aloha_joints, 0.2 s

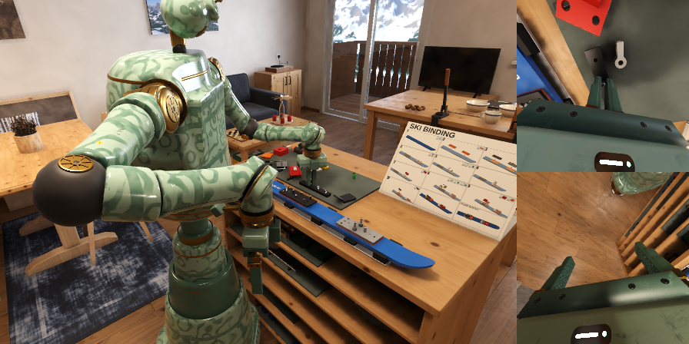R joints 11 88 -29 134 100 -90 73, 282 -371 175, 1 0 -100, -1 100 0, 110. L joints 21 31 -27 96 78 -121 -7, 416 281 35, 0 0 -100, 97 26 -1, 8. Torso joints 439. Base. Camera 357 -881 653, -12 89 -44, 99 12 -4
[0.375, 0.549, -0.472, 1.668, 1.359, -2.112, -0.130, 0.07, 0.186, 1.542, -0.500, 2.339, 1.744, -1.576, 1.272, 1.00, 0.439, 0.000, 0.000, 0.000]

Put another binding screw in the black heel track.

[0.384, 0.559, -0.472, 1.690, 1.392, -2.144, -0.099, 0.00, 0.186, 1.543, -0.500, 2.339, 1.744, -1.576, 1.272, 1.00, 0.439, 0.000, 0.000, 0.000]
